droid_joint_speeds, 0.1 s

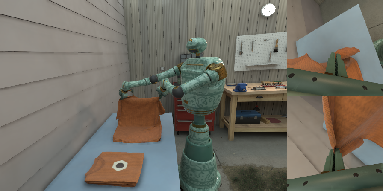R joints 70 19 -50 33 42 -96 -156, 658 -434 295, 24 -60 -76, -20 74 -65, 2. L joints 65 -13 -88 90 75 -76 -25, 284 -261 293, 7 -56 -82, -49 70 -52, 3. Torso joints 490. Base. Camera 856 1129 723, -27 -93 -25, -95 29 -7

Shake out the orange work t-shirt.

[-0.09, 0.04, 0.19, 0.20, -0.09, -0.14, 0.03, 1.00, 0.07, 0.00, -0.07, 0.00, -0.01, 0.08, 0.03, 1.00, -0.079, 0.000, 0.000, 0.00]
